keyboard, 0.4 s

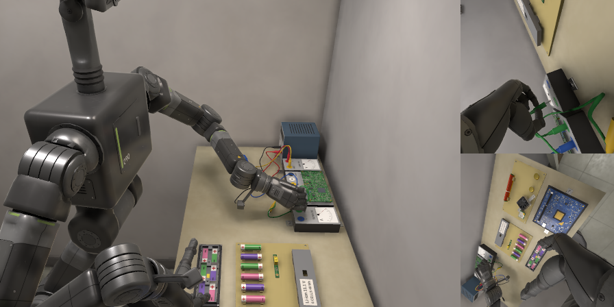R -59 584 500, 34 29 90, 17 92 -36, 96, tips 15 -12 123, 21 106 124, 4 106 125, -13 107 122, -28 104 102. L 246 753 940, 80 41 45, -48 -1 87, 0, tips 19 -35 106, 19 -55 108, 6 -45 63, -10 -43 57, -22 -42 51. Base. Camera 835, 0 52 85, 100 -1 0

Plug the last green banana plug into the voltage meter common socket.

L> a1 f1 w2 x1
